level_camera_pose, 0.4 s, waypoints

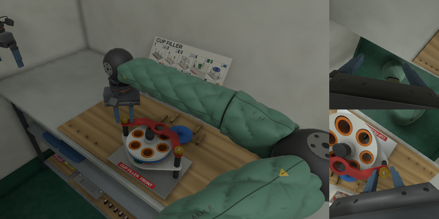R -119 484 551, 0 100 0, -99 0 -14, 35. L -624 409 800, 0 100 0, 94 0 -33, 110. Base. Camera 647, 3 62 78, 100 -4 0
R470621388500600500401500486035 L344602450500600500594500467110 B500500500

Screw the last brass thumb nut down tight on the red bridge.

R470621388500600500408500460019
